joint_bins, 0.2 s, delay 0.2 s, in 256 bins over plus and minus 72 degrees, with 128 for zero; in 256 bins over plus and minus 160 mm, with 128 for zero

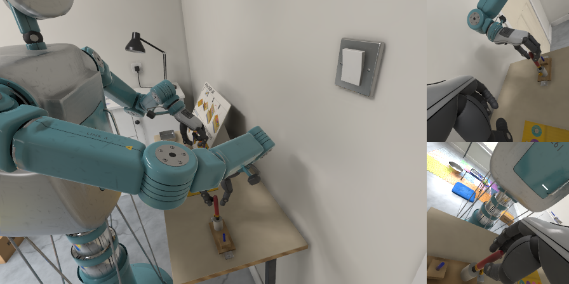R joints 73 12 -83 58 106 -98 -117, 429 -79 854, -7 2 -100, -95 31 7, 19, tips 16 29 124, 24 64 125, 6 63 125. L joints 23 43 -35 138 34 -78 24, 388 141 922, 6 -4 -100, -82 56 -7, 11, tips 17 -28 106, 17 -66 108, 6 -44 74. Torso joints 322. Base. Camera 401 -644 1353, 6 88 -47, 99 -11 -8

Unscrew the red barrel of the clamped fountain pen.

123 146 128 154 118 161 172 51 128 128 128 128 128 128 128 128 128 128 128 128 128 128 128 128 31 128 128 128 128 128 128 128 128 128 128 128 128 128
